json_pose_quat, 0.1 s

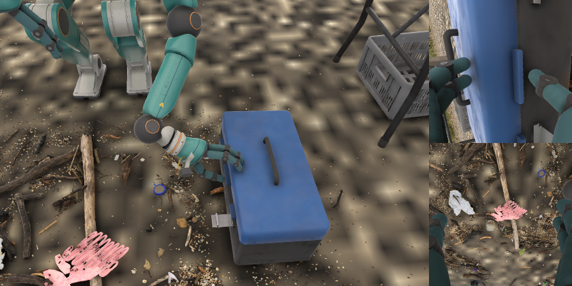R 540 -40 505, 0 0 -100, 0 100 0, 126, tips 0 -75 146, 12 74 147, -12 74 147. L 626 382 168, 22 82 -53, -13 -51 -85, 69, tips 0 43 145, 12 -43 147, -12 -44 147. Camera 1176 293 908, -66 6 -75, 9 100 0
{"right": {"position": [0.540, -0.040, 0.505], "rotation": [0.000, 0.000, 1.000, 0.000], "gripper": 0.126, "thumb": [0.000, -0.075, 0.146], "index": [0.012, 0.074, 0.147], "middle": [-0.012, 0.074, 0.147]}, "left": {"position": [0.626, 0.382, 0.168], "rotation": [0.482, -0.867, 0.111, -0.068], "gripper": 0.069, "thumb": [0.000, 0.043, 0.145], "index": [0.012, -0.043, 0.147], "middle": [-0.012, -0.044, 0.147]}}

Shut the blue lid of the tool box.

{"left": {"position": [0.625, 0.364, 0.165], "rotation": [0.482, -0.866, 0.111, -0.068], "gripper": 0.071, "thumb": [0.000, 0.045, 0.145], "index": [0.012, -0.044, 0.147]}}
